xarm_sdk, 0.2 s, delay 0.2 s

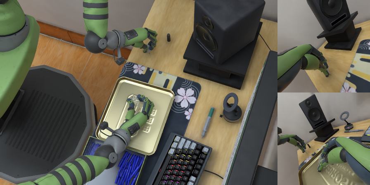R 596 104 23, -42 77 -48, 83 54 13, 25, tips 15 22 147, 23 62 143, 6 64 144. L 567 306 49, 17 22 -96, -57 -77 -28, 10, tips 14 -30 146, 23 -53 143, 6 -56 144. Camera 939 -325 1309, -24 33 -91, 92 38 -11
right.set_servo_cartesian([595.6, 104.4, 23.1, 164.4, -60.0, 136.4])
right.set_gripper_position(183)
right.move_thumb(14.9, 22.5, 147.3)
right.move_index(23.0, 61.9, 143.4)
right.move_middle(6.3, 63.9, 144.2)
left.set_servo_cartesian([567.3, 305.6, 48.8, -164.0, -0.2, -36.5])
left.set_gripper_position(69)
left.move_thumb(14.5, -30.0, 146.1)
left.move_index(23.2, -52.7, 143.2)
left.move_middle(6.0, -56.4, 143.5)

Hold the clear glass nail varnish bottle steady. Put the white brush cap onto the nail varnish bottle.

right.set_servo_cartesian([595.6, 104.5, 22.7, 164.5, -60.0, 136.3])
right.set_gripper_position(77)
right.move_thumb(15.7, 35.6, 147.5)
right.move_index(21.7, 53.6, 140.9)
right.move_middle(6.1, 58.0, 141.7)
left.set_servo_cartesian([568.6, 297.5, 105.8, -163.6, 7.6, -41.0])
left.set_gripper_position(0)
left.move_thumb(15.5, -38.7, 145.6)
left.move_index(22.2, -47.9, 141.4)
left.move_middle(5.9, -52.0, 141.5)
